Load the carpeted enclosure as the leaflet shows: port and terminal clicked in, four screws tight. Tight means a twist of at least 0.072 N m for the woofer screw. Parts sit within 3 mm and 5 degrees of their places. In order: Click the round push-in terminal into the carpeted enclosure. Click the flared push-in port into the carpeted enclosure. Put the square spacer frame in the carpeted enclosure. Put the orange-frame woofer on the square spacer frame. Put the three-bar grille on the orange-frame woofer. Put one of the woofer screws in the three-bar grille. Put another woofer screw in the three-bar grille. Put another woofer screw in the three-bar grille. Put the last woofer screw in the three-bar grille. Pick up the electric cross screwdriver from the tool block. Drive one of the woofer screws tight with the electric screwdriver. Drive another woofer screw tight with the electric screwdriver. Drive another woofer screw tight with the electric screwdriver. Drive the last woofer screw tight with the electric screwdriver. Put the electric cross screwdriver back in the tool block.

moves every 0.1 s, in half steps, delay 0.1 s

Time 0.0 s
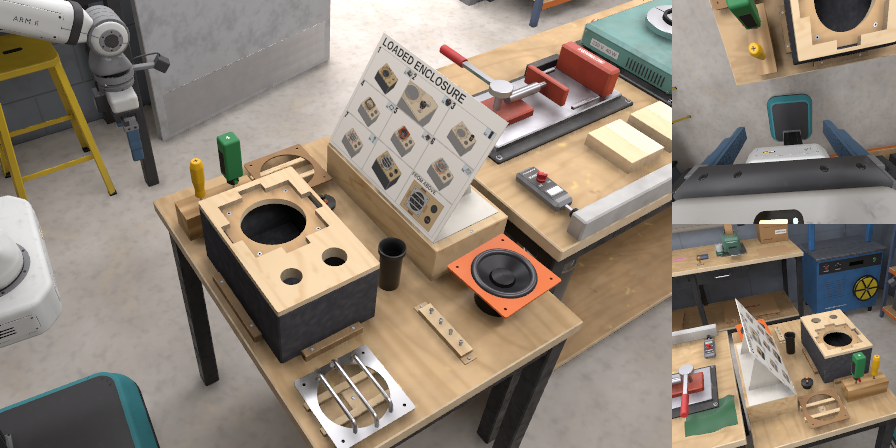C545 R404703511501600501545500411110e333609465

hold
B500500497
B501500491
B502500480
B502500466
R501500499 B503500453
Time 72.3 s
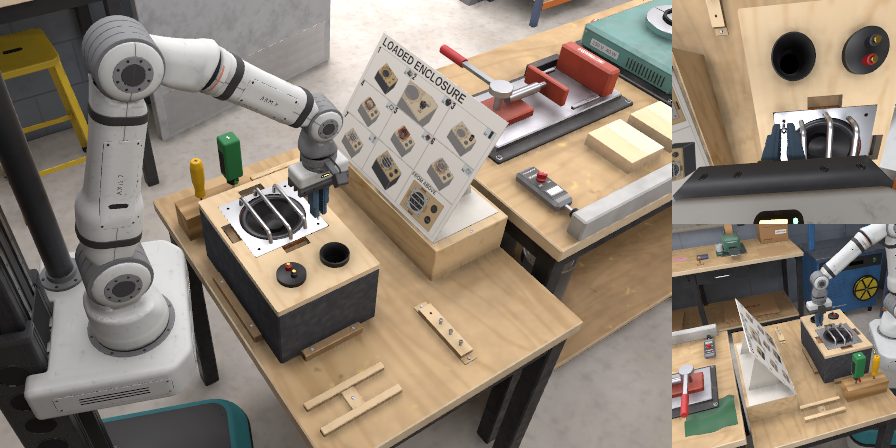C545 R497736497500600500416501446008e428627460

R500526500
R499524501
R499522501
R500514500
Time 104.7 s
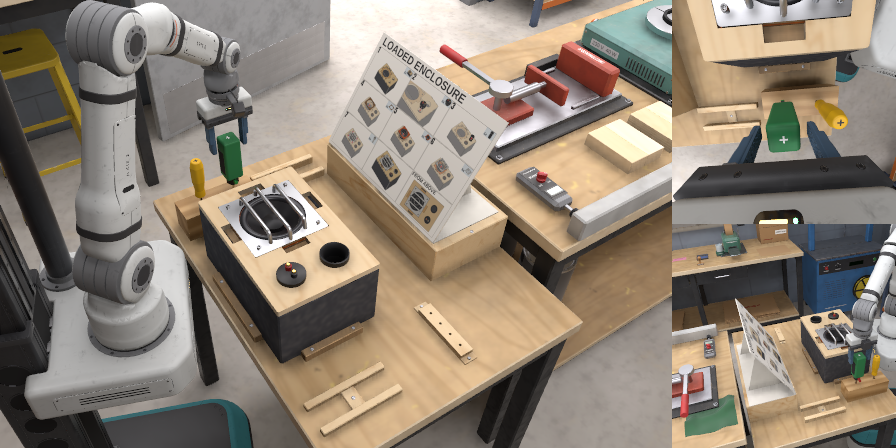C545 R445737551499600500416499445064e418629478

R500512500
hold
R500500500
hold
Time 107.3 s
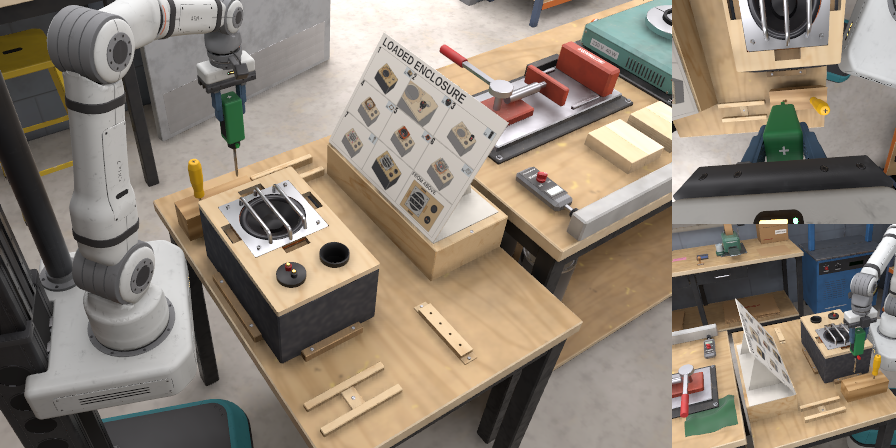C545 R450710547499600500416499445042e415626466

R569436447500500497500
R573442443
R575448442
R575456445500502500500
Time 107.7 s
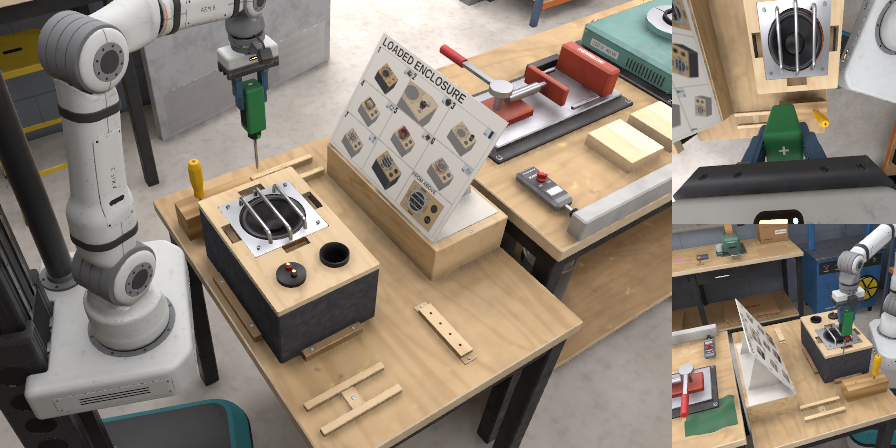C545 R463696537500600501416500445042e415625460

R563480453
R548504463
R525520480
R510522493
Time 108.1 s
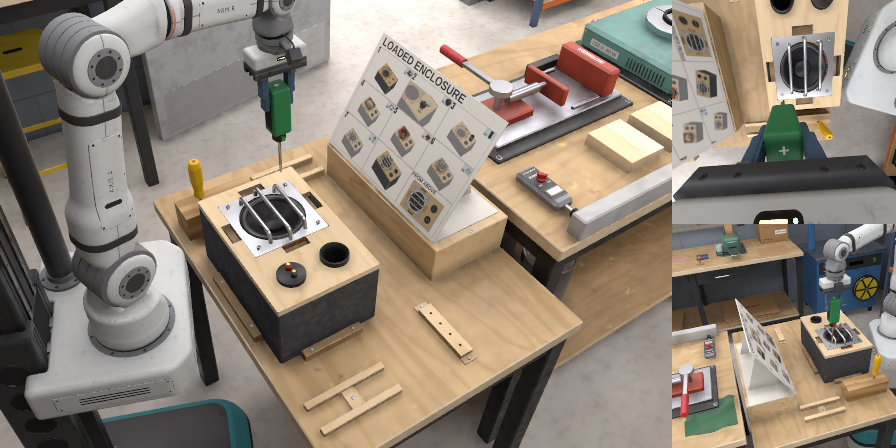C545 R476692527500600501416500446042e416625458

hold
R499504499
hold
hold
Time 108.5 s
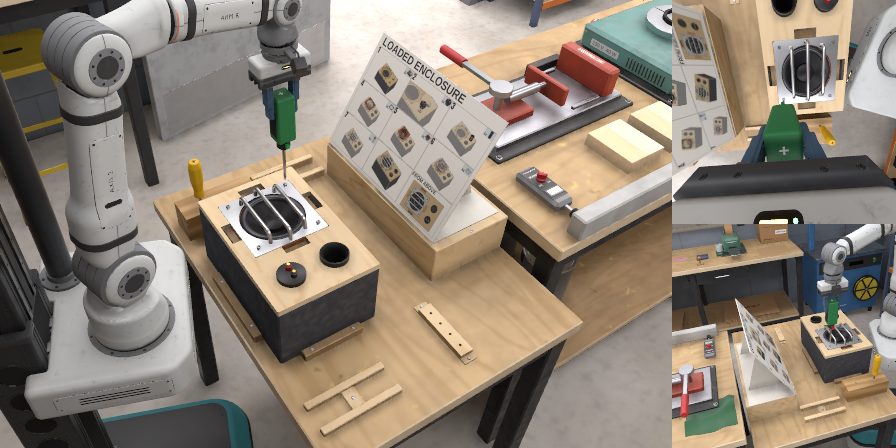C545 R477695526500600501416500446042e416625458

hold
R500504500
R499510499
R499514499
R499510499
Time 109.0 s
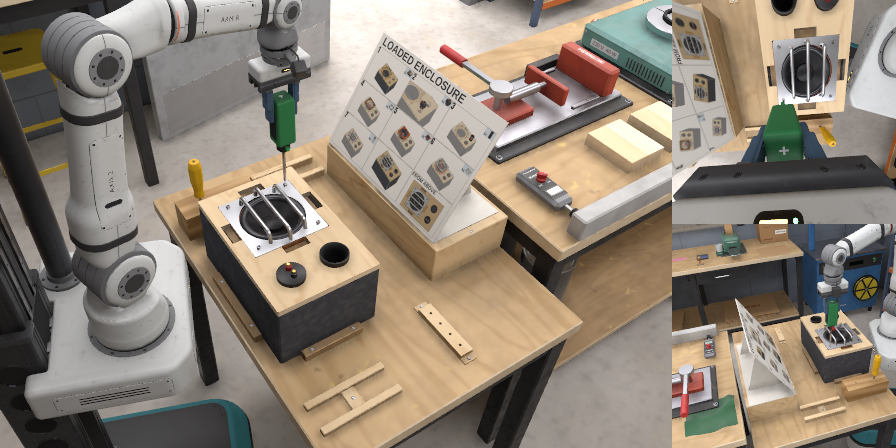C545 R477697526500600501416500446042e416625458

R499510499
R500510500
R500510500
R500514500
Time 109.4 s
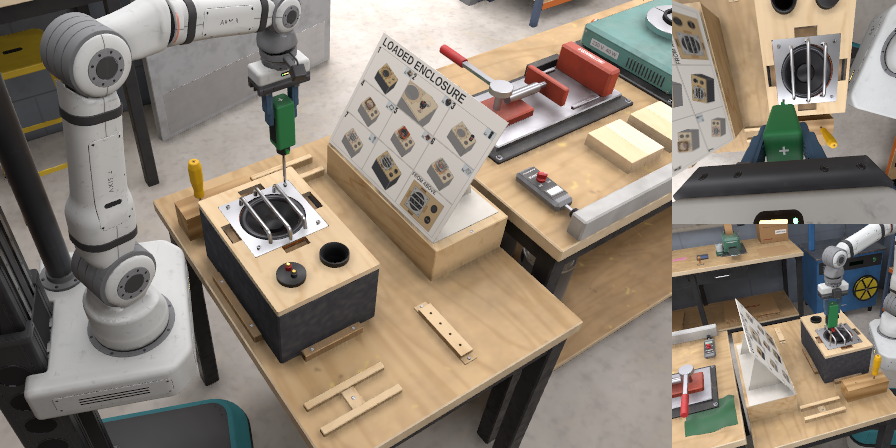C545 R477698526501600501416501446042e416625458

hold
hold
hold
hold
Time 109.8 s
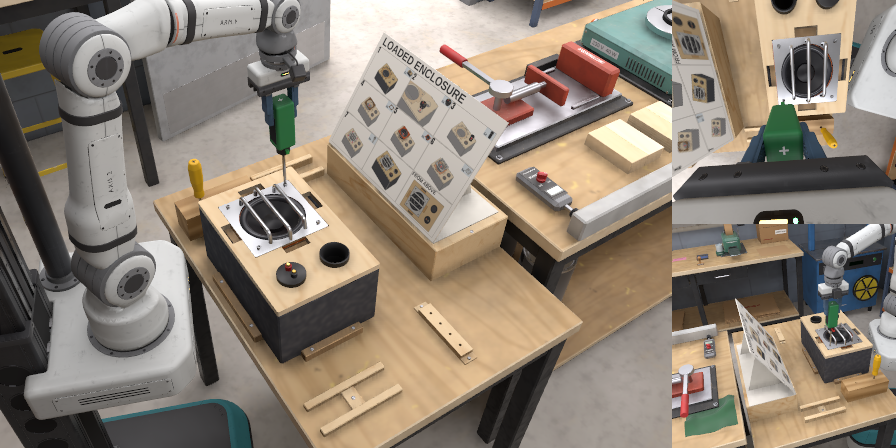C545 R477698526501600501416501446042e416625458

R500514500
hold
hold
R500514500
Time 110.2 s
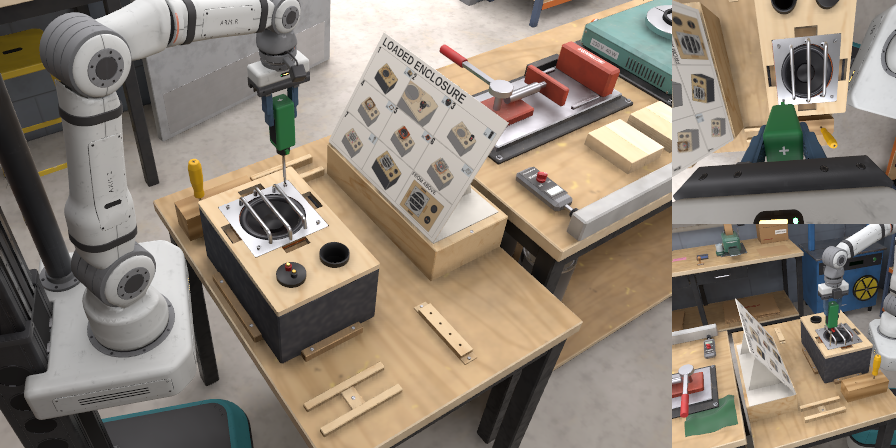C545 R477698526501600501416501446042e416625458

hold
R500514500
hold
hold
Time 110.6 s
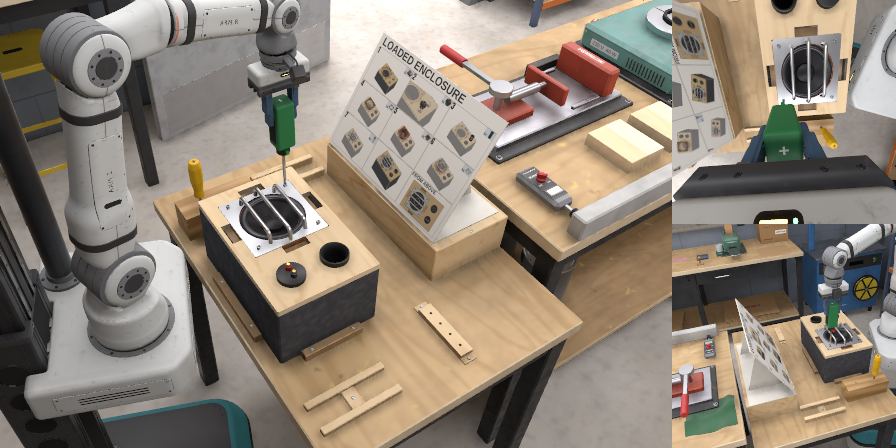C545 R477699526501600501416501446042e416625458

R500514500
hold
R500514500
hold
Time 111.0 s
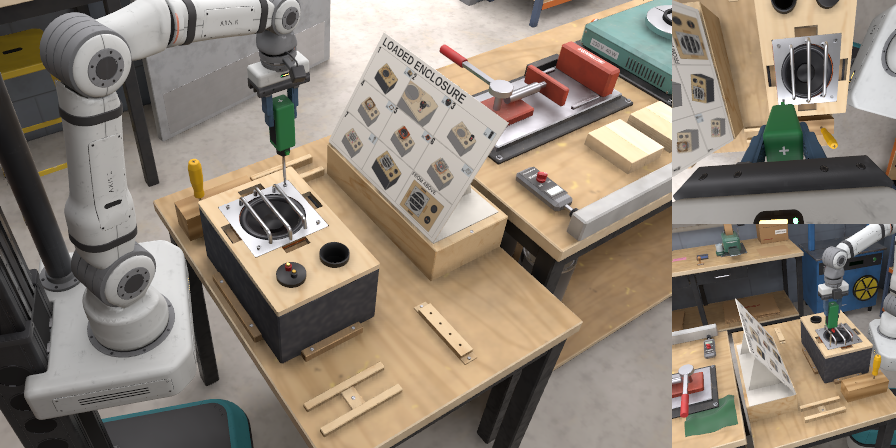C545 R477699526501600501416501446042e416625458

hold
R500514500
hold
hold
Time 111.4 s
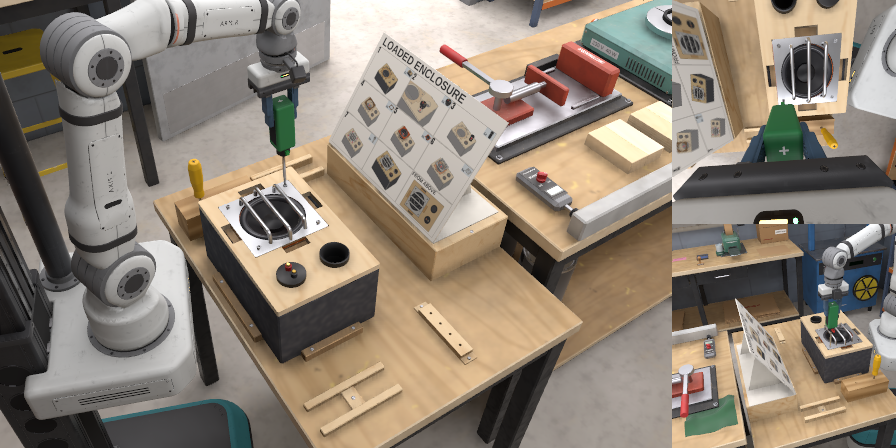C545 R477699526501600501416501446042e416625458

R500514500
hold
hold
hold
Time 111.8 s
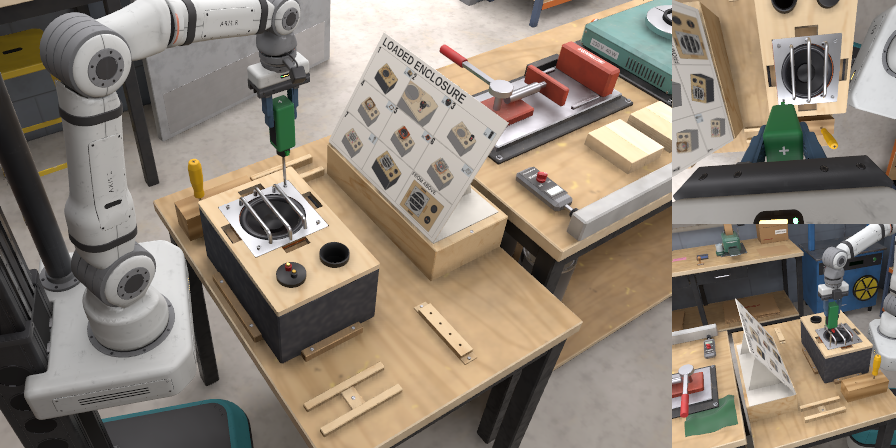C545 R477699526501600501416501445042e416625458

R501514499
hold
hold
hold
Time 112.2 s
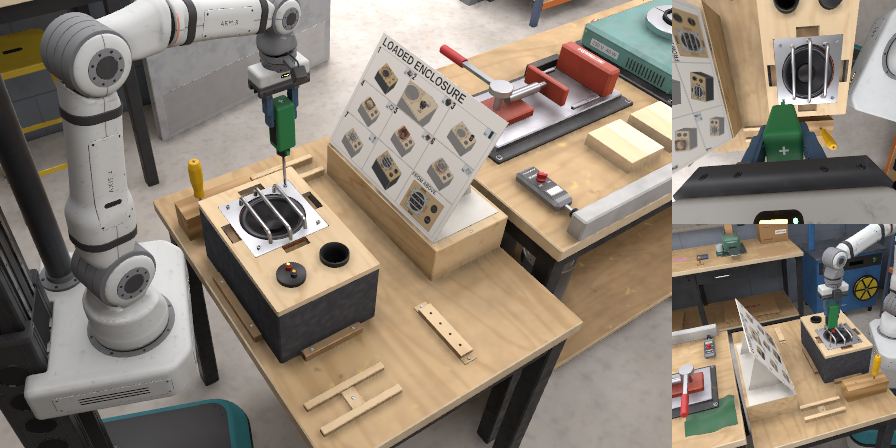C545 R477699526501600501417501444042e416625459

hold
R500510500499500501500
R500504500499498501500
R500500500499496501500
R500492500500496500500
R499482499
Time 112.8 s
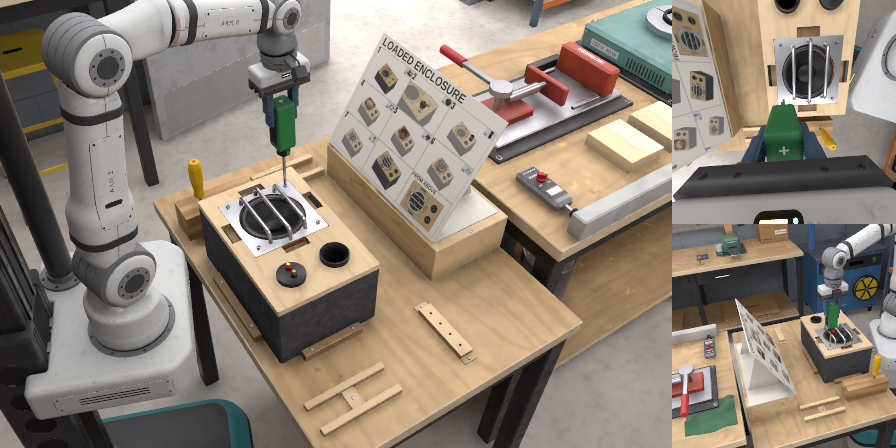C545 R477699526500600501418501443042e416625458

R501470496
R511456483
R524448465
R541454439500502500500
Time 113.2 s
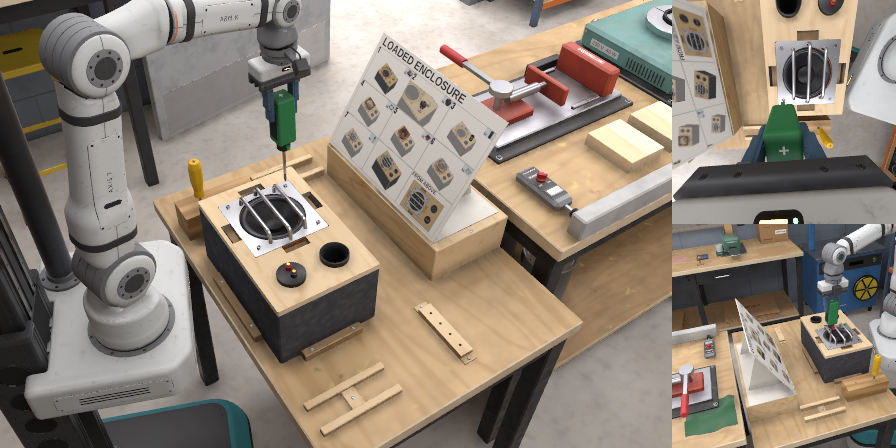C545 R478694525500600501419501442042e416625457

R552470419500504500500
R558488411500506500500
R558502411
R548520421497504500500
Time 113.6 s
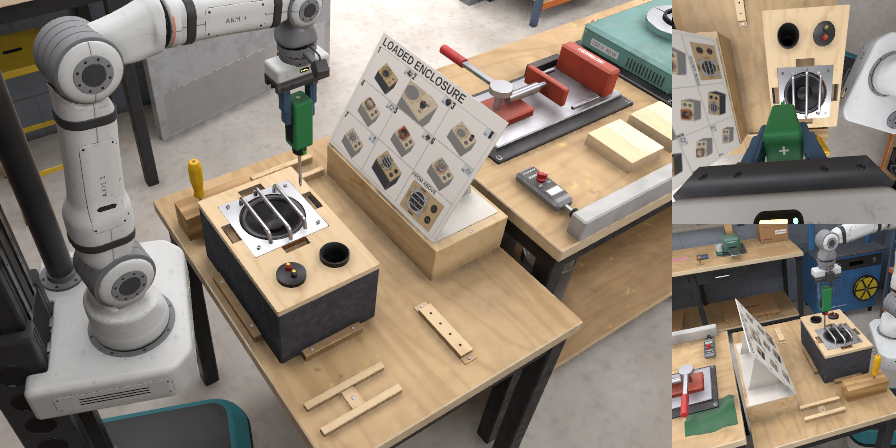C545 R488687510500600501417501444042e414624454

R539534438
R522536463
R508528486500500500500
R500514497
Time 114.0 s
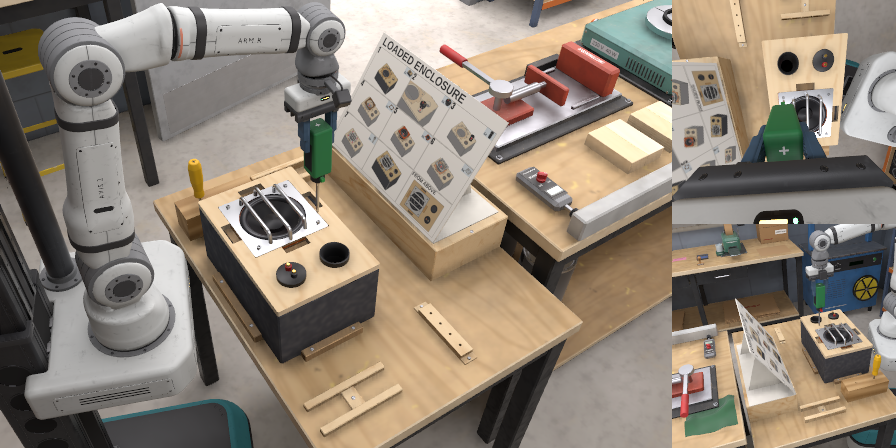C545 R496693497500600500416500446042e416624453

hold
hold
hold
hold
R499504501
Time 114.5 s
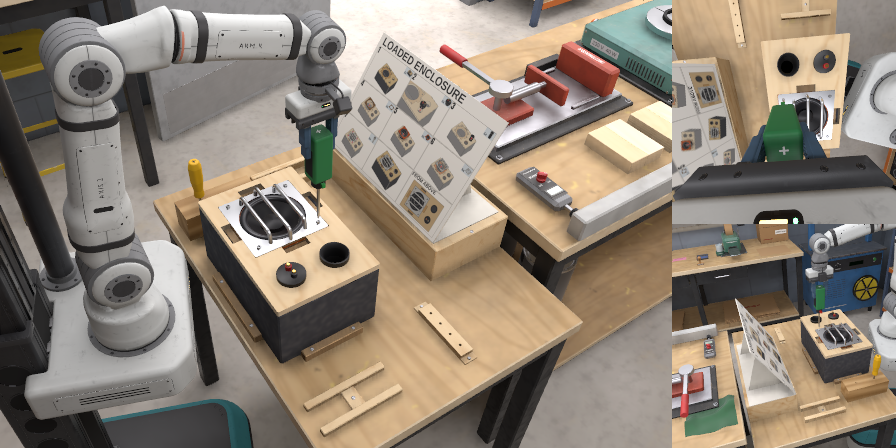C545 R496695497500600501416500446042e416624453

R499510501
R499512501
R500510500
R500510500
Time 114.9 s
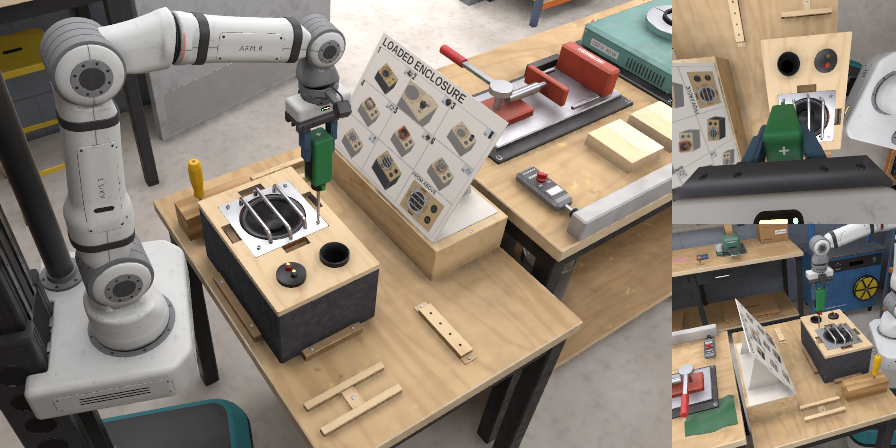C545 R496697497500600501416500446042e416625453

R500510500
R500512500
R500514500
hold
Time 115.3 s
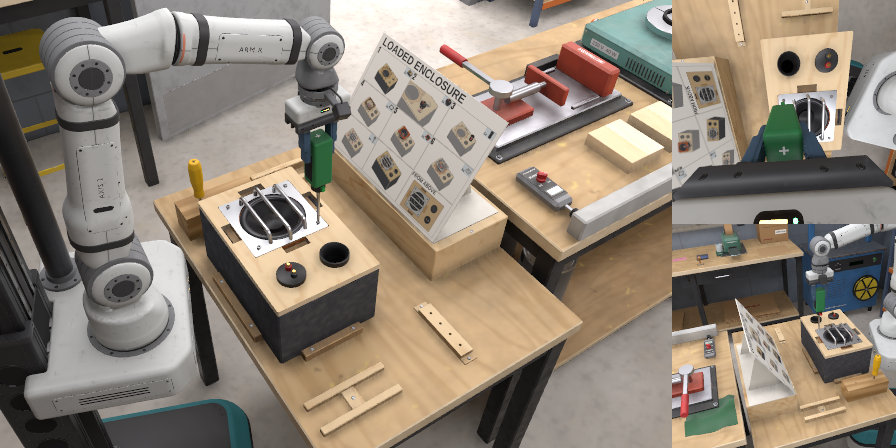C545 R496698497500600501416501446042e416624453

hold
hold
hold
R500514500
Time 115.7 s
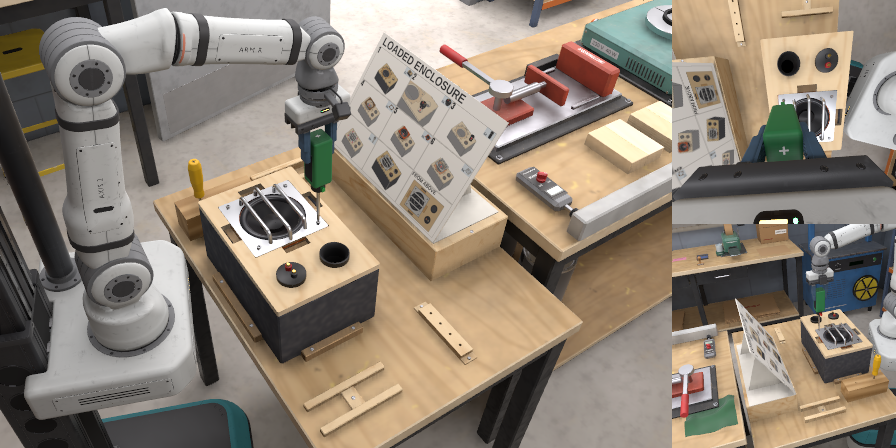C545 R496698497501600501416501446042e416624453

hold
R500514500
hold
hold
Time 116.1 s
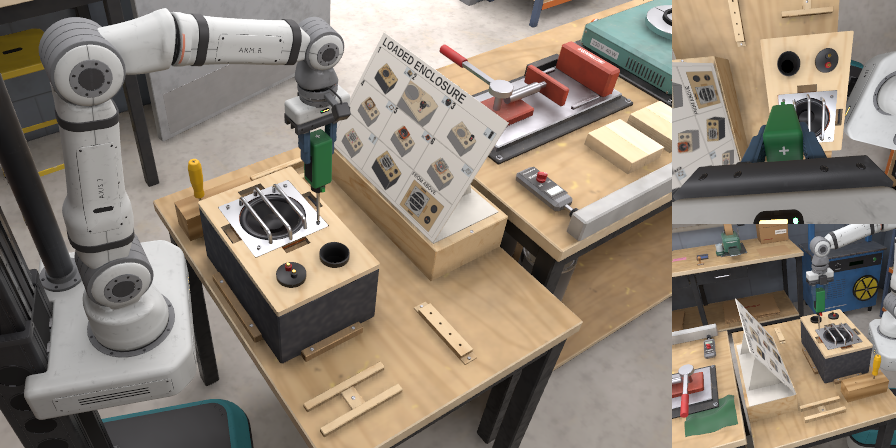C545 R496698497501600501416501445042e416625453

R500514500
hold
R500514500
hold
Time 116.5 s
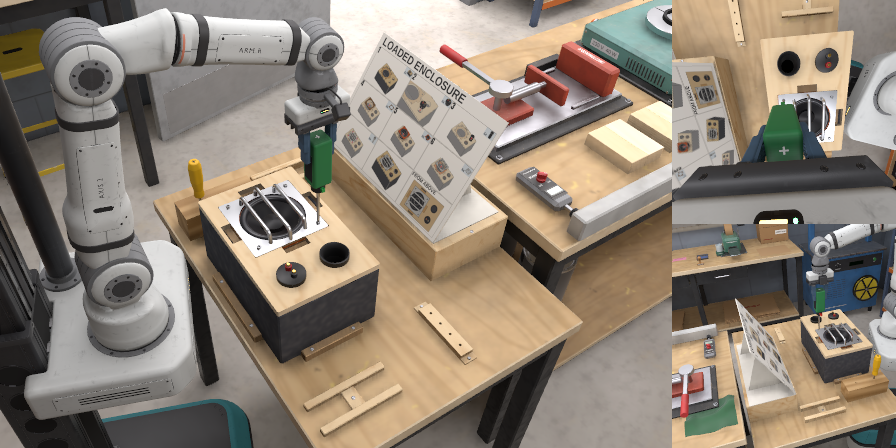C545 R496698497501600501416501446042e416625453

R501514499
hold
hold
R500514500
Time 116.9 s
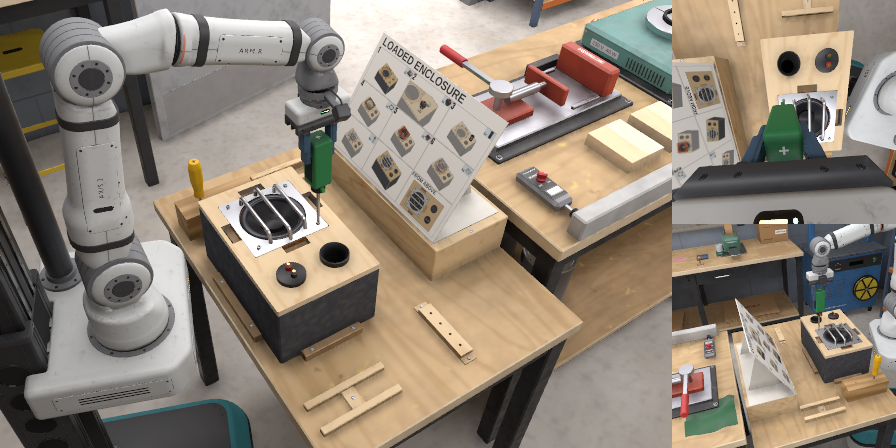C545 R496699497500600501416501446042e416625453

hold
R500514500
hold
hold
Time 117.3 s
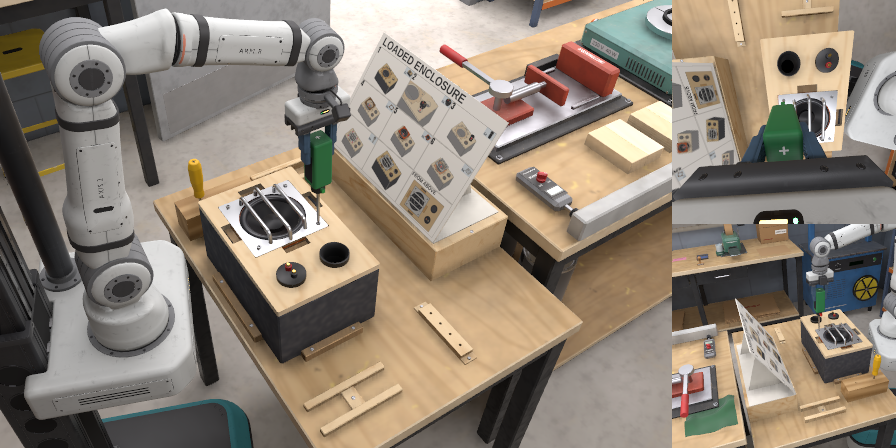C545 R496699497501600501416501446042e416625453

R500514500
hold
hold
R500514500
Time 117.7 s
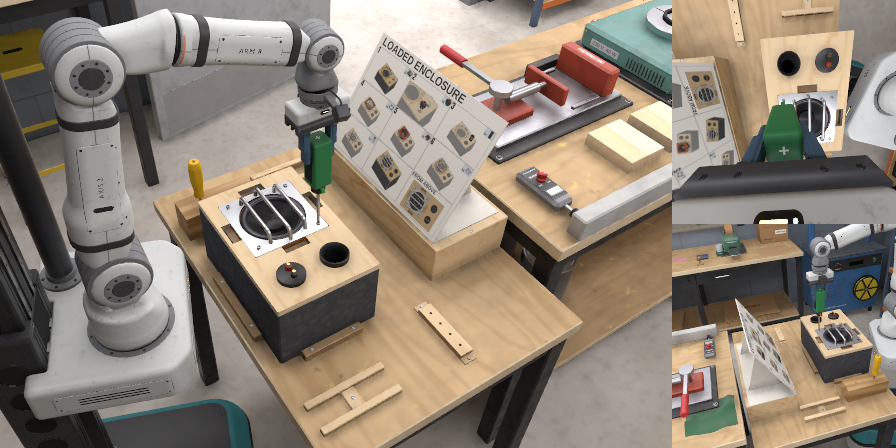C545 R496699497501600501416501446042e416625453

hold
R500514500
hold
hold
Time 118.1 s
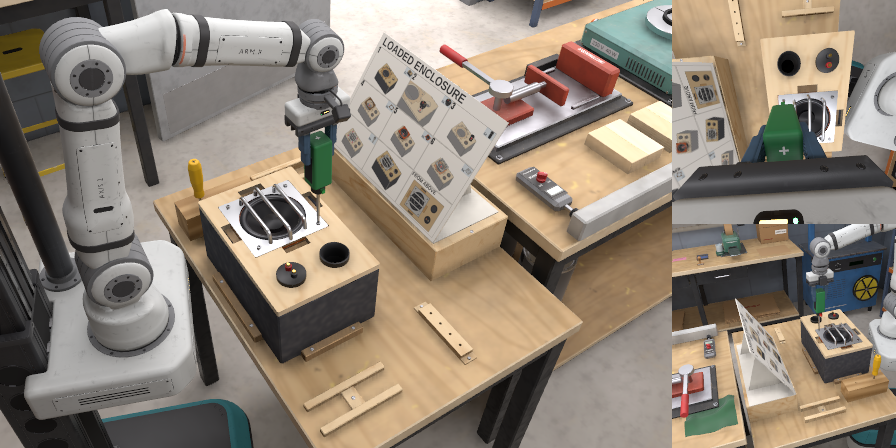C545 R496699497501600501416501445042e416625453

hold
hold
hold
R501508499500502500500
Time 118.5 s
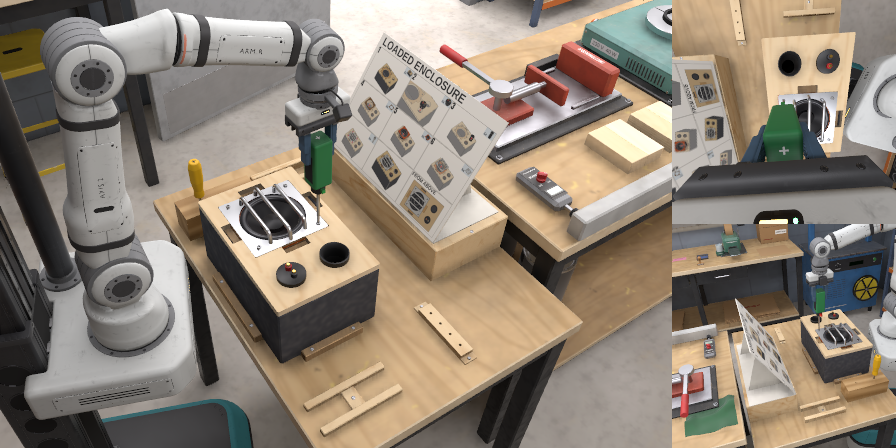C545 R496699497501600501417501444042e417625454

R501504499500498500500
R500498500500496500500
R500490500
R500476500
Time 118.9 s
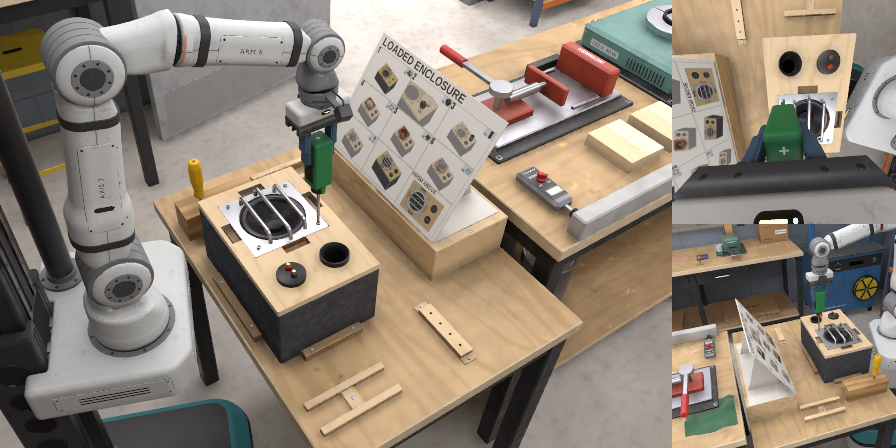C545 R496699497500600501418501442042e416625453

R497456497
R483440489
R467434479500502500500
R442448462
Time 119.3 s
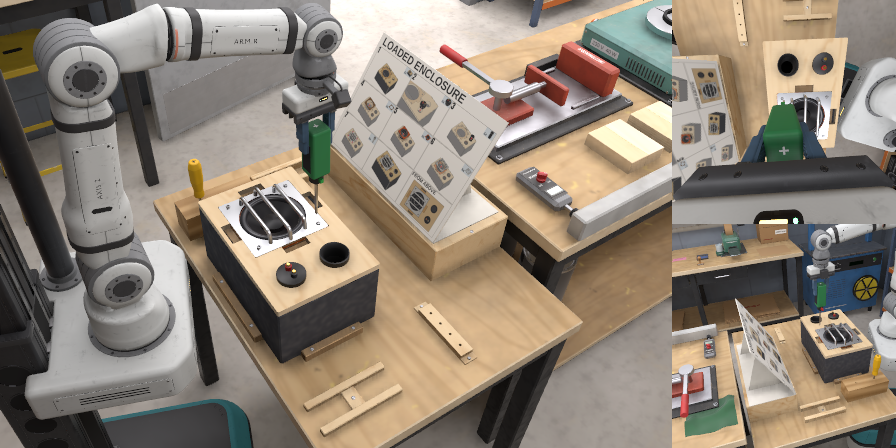C545 R494690496501600501418501442042e414624452

R422470448500504500500
R409494441
R409510441500504500500
R421532449499504501500
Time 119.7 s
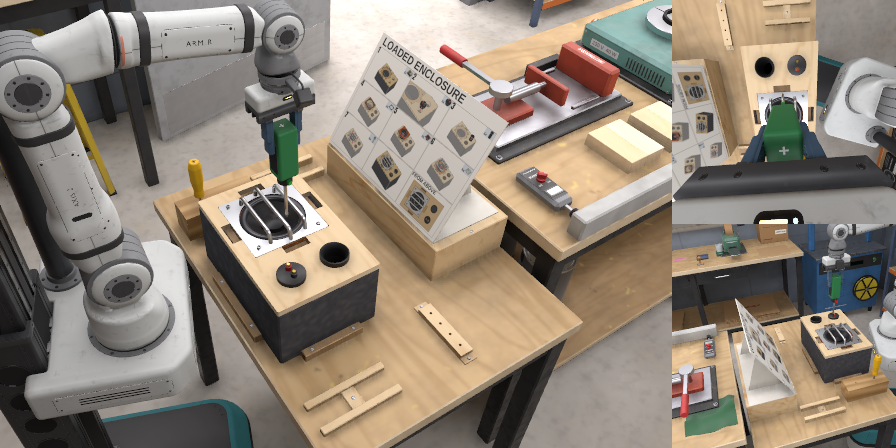C545 R478686485501600501417501444042e398624444

R438544461
R465542476
R484528490
R499514499
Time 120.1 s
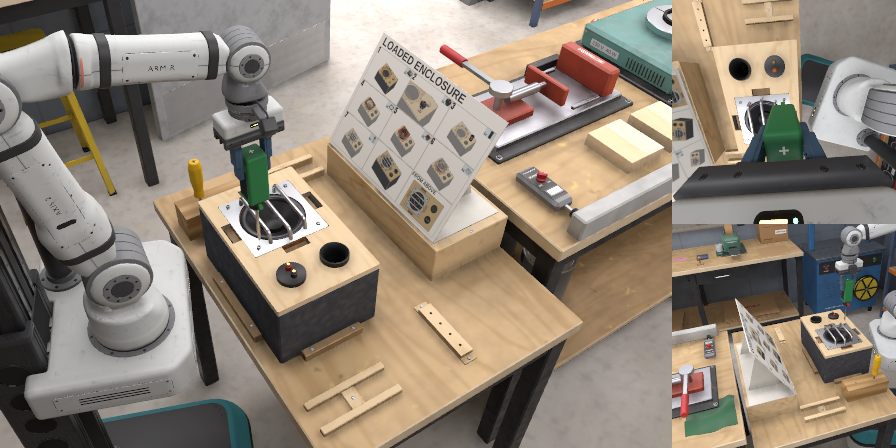C545 R467694478501600500416501445042e385627437

hold
R500498500
hold
hold
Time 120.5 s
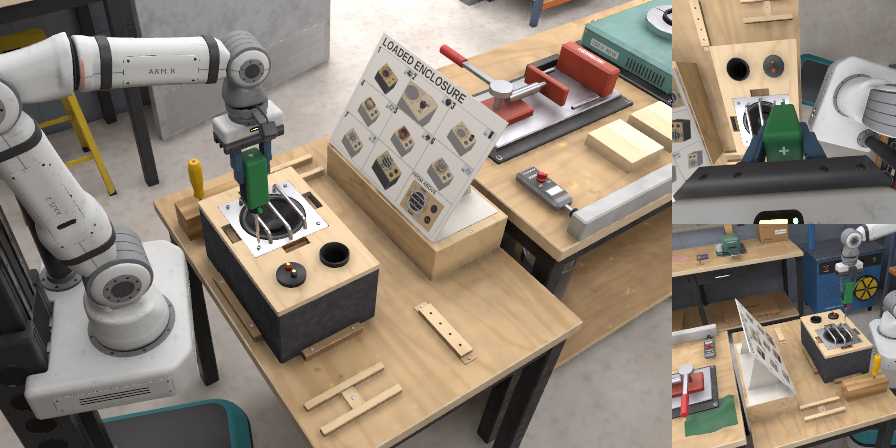C545 R467695478500600500416500445042e385627437

hold
R499504501
R497510503
R499512501
R500512500
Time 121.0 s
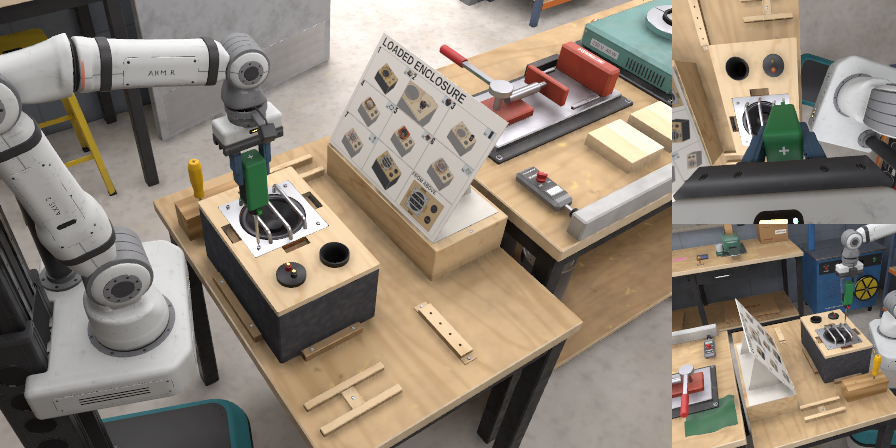C545 R467697479500600500416501445042e385627437

R500512500
R500510500
R499510499
R500512500
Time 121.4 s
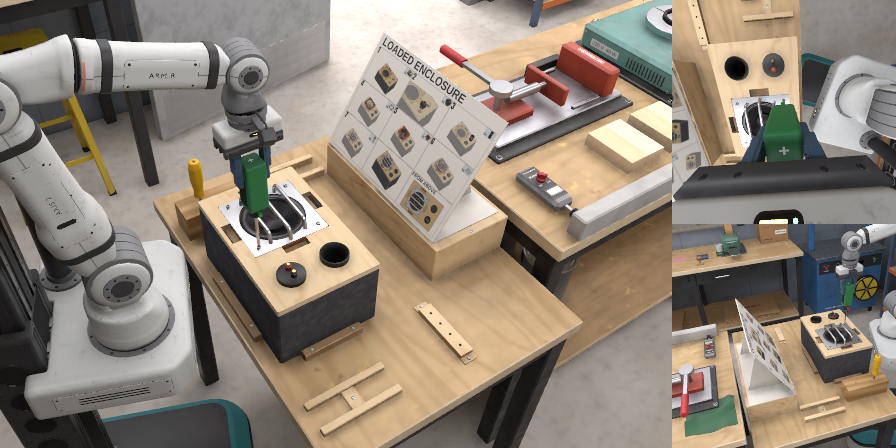C545 R467698479501600501416501445042e385627437

R500514500
hold
hold
hold
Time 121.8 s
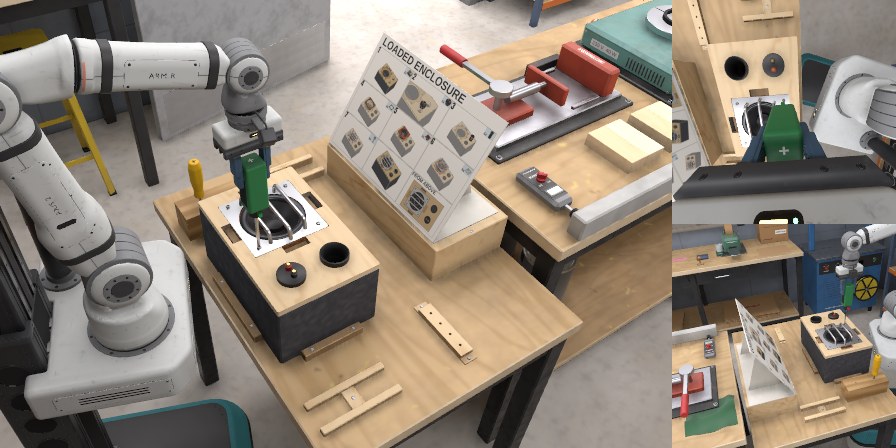C545 R467699479501600501416501445042e385627437

hold
R500514500
hold
hold
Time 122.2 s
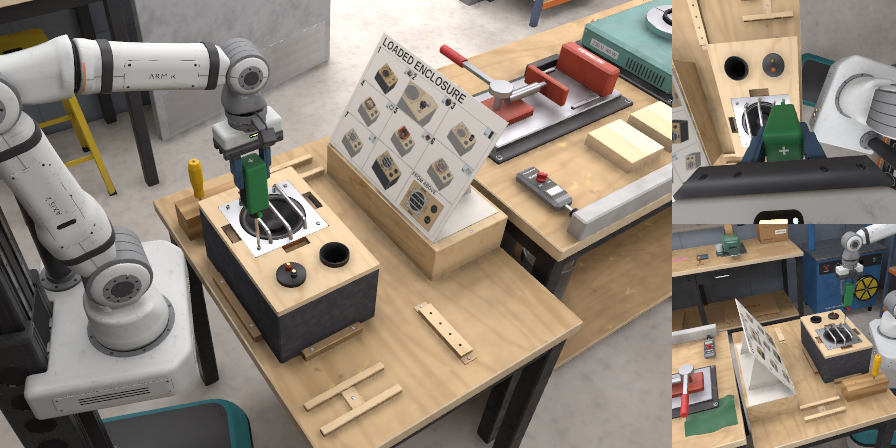C545 R467699479501600501416501445042e385627437

hold
R500514500
hold
hold
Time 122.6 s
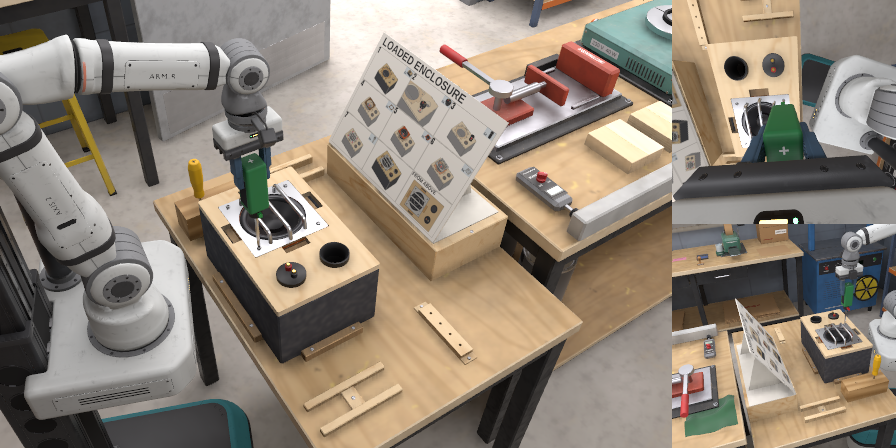C545 R467699479501600500416501445042e386627437

hold
R499514499
hold
hold
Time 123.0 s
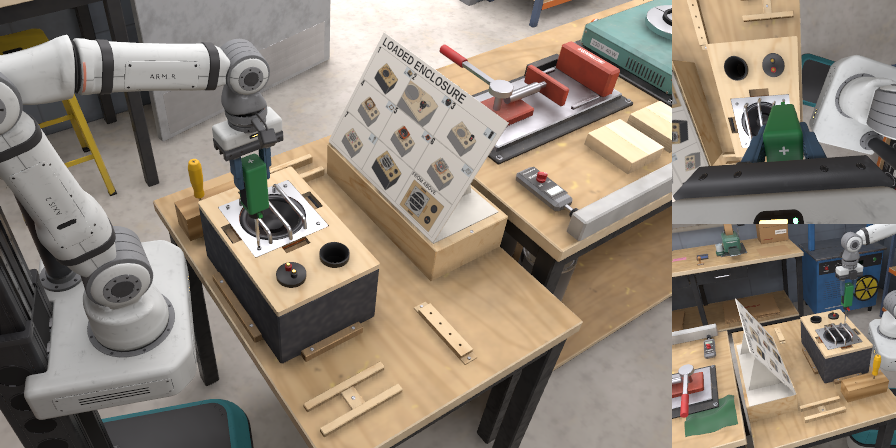C545 R467699479501600501416501445042e386627437

R500514500
hold
hold
hold
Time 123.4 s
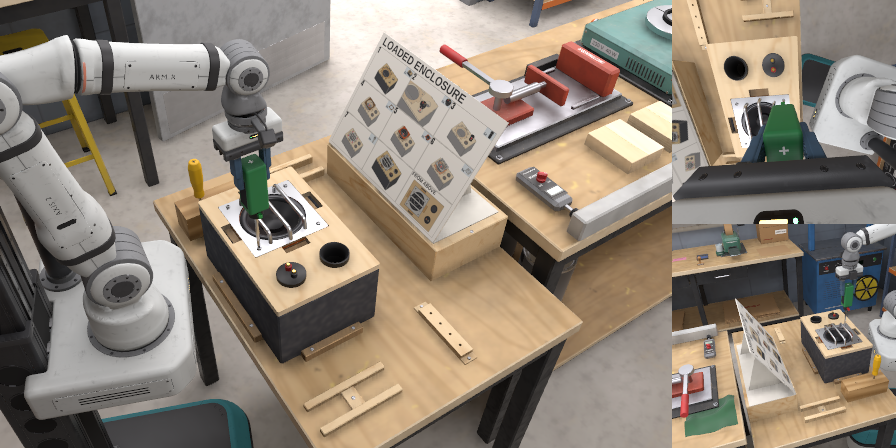C545 R467699479501600500416501445042e385627437

hold
hold
R500514500
hold
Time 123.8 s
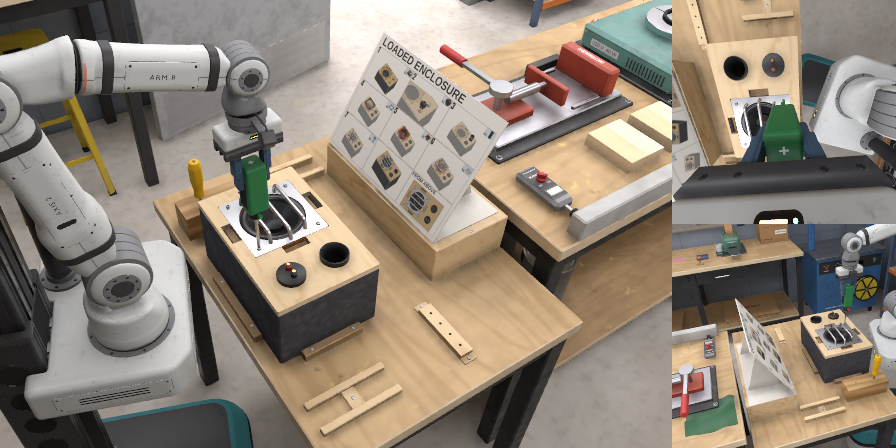C545 R467700479501600500416501445042e386627437

hold
hold
hold
hold
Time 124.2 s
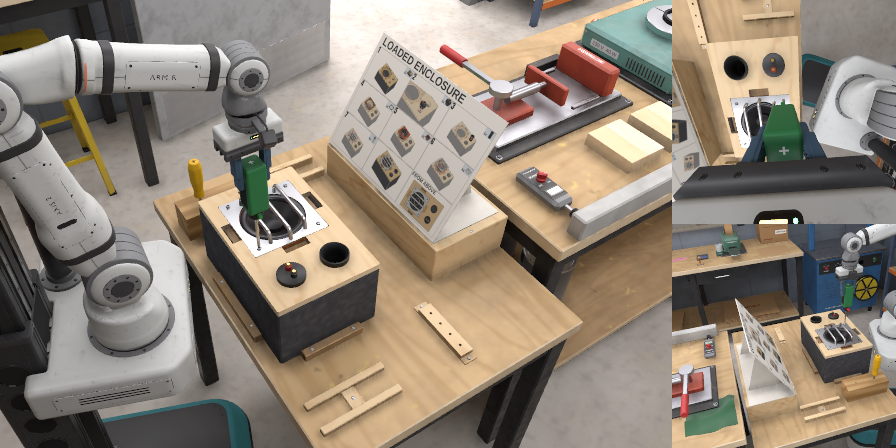C545 R467700479501600500417501445042e386627437

hold
R499508499500500500500
R499502499500498500500
R499498499500498500500
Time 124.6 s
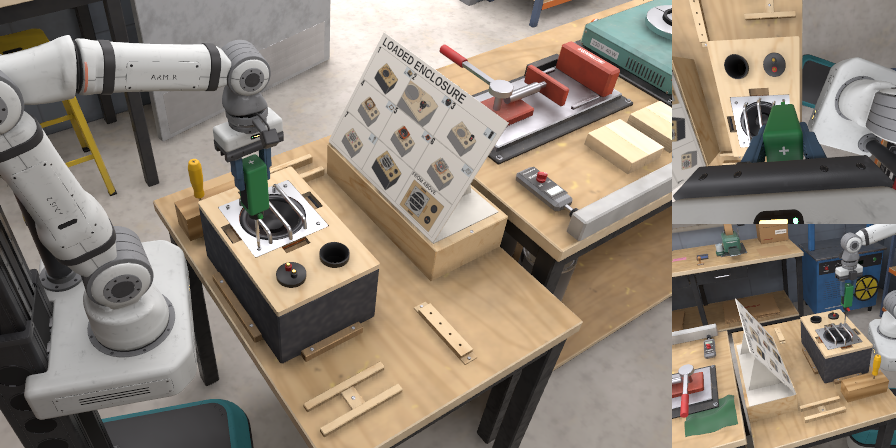C545 R467700479501600500418501442042e386627437

R499490499
R499478499
R497462503
R487452521
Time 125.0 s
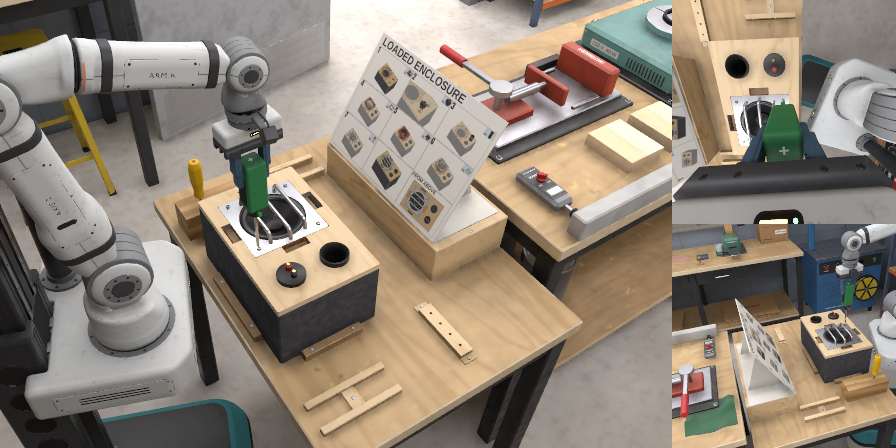C545 R466697478500600500418500442042e385627437

R473450544500502500500
R458460568
R448476581501504499500
R444490588
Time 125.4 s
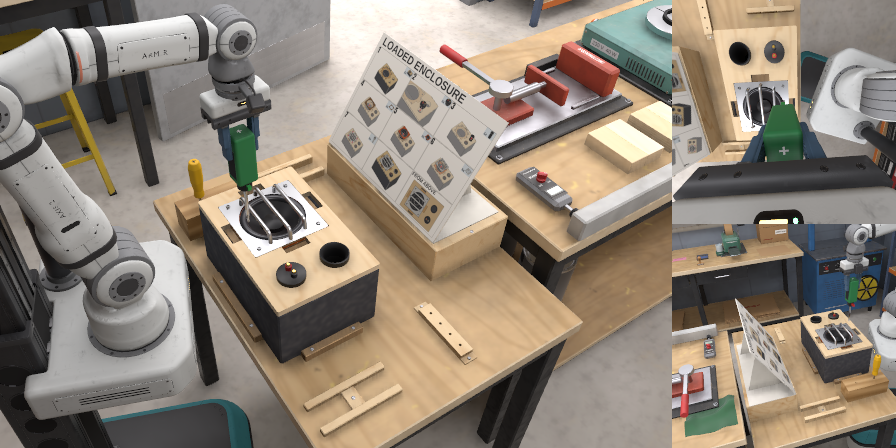C545 R460688489501600500418501443042e386627433

R444502588501504501500
R451520575
R463534557501502501500
R478534531
